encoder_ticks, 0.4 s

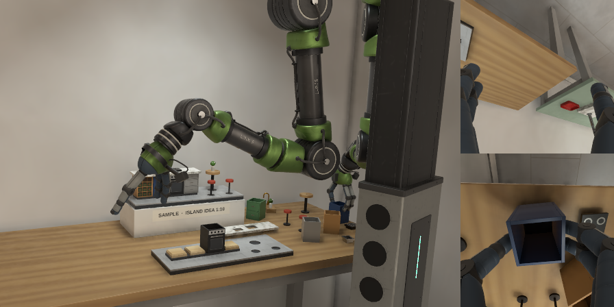R joints 55 -9 93 31 -56 128, 333 -495 68, 1 0 -100, -97 23 -1, 52, tips 0 -34 145, 12 35 147, -12 35 147. L joints 66 -17 131 -6 -69 -137, 262 540 273, 40 7 -91, -17 98 0, 126, tips 0 75 145, 12 -74 147, -12 -74 147. Torso joints 837. Base. Camera -629 1223 580, 66 -73 -17, -73 -68 4
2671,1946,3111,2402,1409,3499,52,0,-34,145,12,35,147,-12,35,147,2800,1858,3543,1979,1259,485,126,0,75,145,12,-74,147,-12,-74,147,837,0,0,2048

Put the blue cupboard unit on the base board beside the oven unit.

2683,1951,3186,2457,1228,3356,37,0,-12,139,12,15,143,-12,16,143,2800,1858,3542,1979,1259,485,126,0,75,145,12,-74,147,-12,-74,147,837,0,0,2048
